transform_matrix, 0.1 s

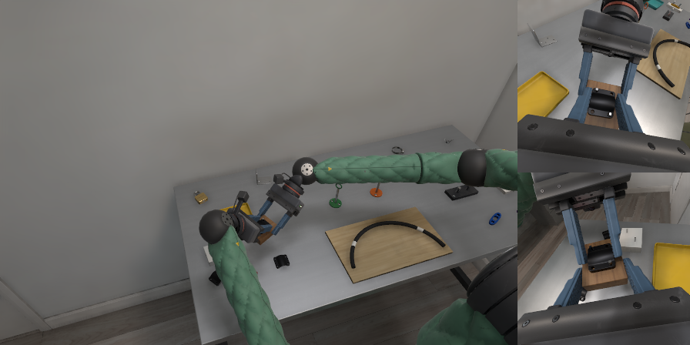R 656 356 109, -33 78 -53, 92 39 0, 64. L 648 376 133, 30 -71 -63, -92 -39 1, 39. Camera 36 603 973, 68 -24 -69, -36 -93 -2
right matrix: -0.208 0.919 -0.334 0.656 0.492 0.394 0.777 0.356 0.846 -0.003 -0.534 0.109; gripper: 0.064
left matrix: 0.253 -0.920 0.300 0.648 -0.581 -0.392 -0.713 0.376 0.774 0.006 -0.633 0.133; gripper: 0.039

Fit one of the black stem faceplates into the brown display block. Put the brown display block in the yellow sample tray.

right matrix: -0.207 0.919 -0.335 0.656 0.489 0.394 0.779 0.356 0.847 -0.002 -0.531 0.110; gripper: 0.054
left matrix: 0.253 -0.920 0.299 0.648 -0.580 -0.392 -0.714 0.376 0.774 0.007 -0.633 0.132; gripper: 0.054
